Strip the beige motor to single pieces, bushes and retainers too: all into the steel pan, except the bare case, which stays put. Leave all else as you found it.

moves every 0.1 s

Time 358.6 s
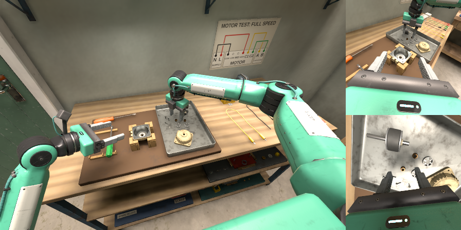C542 R505629387500600500573500432065e587568345 L445600338563538568573500432080e387642237

R513453492 L497496495
R519454489
R522455486
R522457486
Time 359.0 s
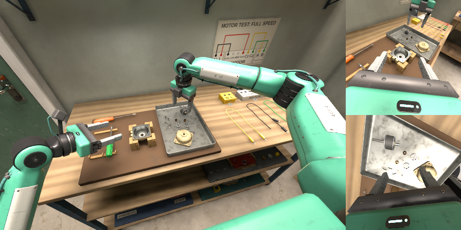C542 R512609383499600500573500432080e595559343 L444599337563538568573500432080e386642237

R520462488 L500499499
R516468490
R511478493
R506486495
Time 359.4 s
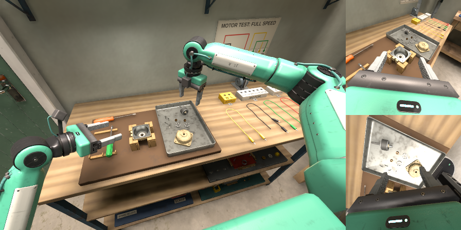C542 R518596379499600500573501432080e601554340 L444599337563538568573500432080e385642237

R503493497
hold
hold
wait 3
L499499499
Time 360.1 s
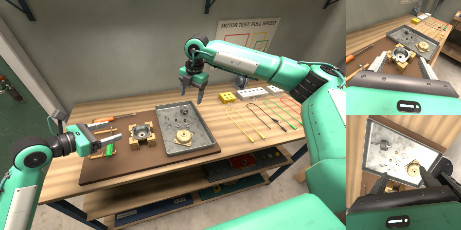C542 R519594379500600500573500432080e602553339 L444599337563538568573500432080e386642237

hold
hold
hold
hold
